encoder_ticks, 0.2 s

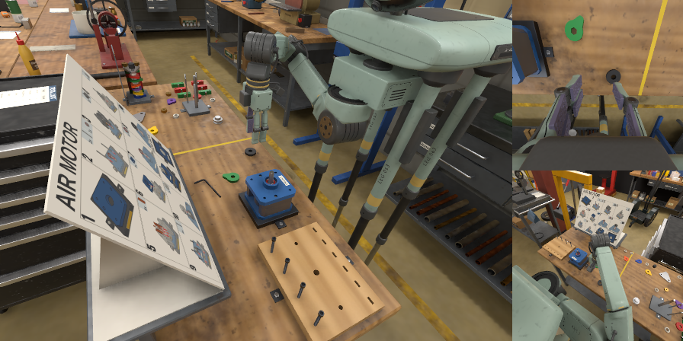R joints 98 106 -55 135 -53 102 -133, 471 -109 94, 0 1 -100, -1 -100 -1, 52. Torso joints 613. Base. Camera 812 504 524, -39 -66 -64, -89 46 7
3158,3249,1427,3583,1443,3203,532,52,613,0,0,2048

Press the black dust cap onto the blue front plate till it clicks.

3241,3226,1382,3599,1393,3191,443,52,613,0,0,2048
